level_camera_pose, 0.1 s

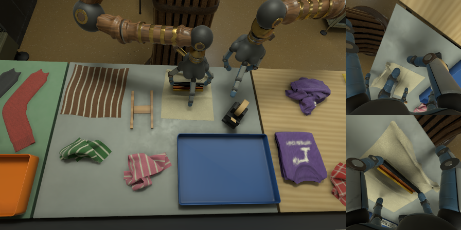R 133 765 483, 0 100 0, 100 0 1, 146, tips 0 -83 179, 116 0 177, 0 82 179, -116 0 177. L 331 672 502, 0 100 0, 97 0 -26, 34, tips 0 27 179, 146 0 158, 0 -27 179, -144 0 159. Base. Camera 800, 6 93 37, 100 -7 0
R533691371500600500600500501146t500500500i500500500m500500500r500500500 L583668376500600500597500474034t500500500i500500500m500500500r500500500 B500500500

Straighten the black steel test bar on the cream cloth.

R533691371500600500600500500131t500507500m500490500 Lt500499500i501500499m501500500r498500499
